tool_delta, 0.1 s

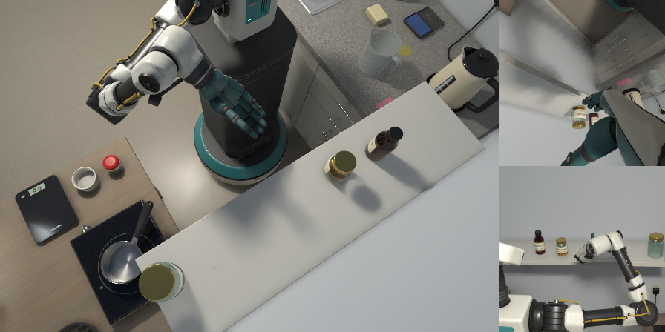R 26 682 303, 69 0 -72, 27 92 27, 96, tips 15 -12 123, 21 106 124, 4 106 125, -13 107 122, -28 104 102. Camera 817, 4 95 30, 100 -4 0

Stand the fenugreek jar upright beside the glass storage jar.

R478500512502507520500t500500500
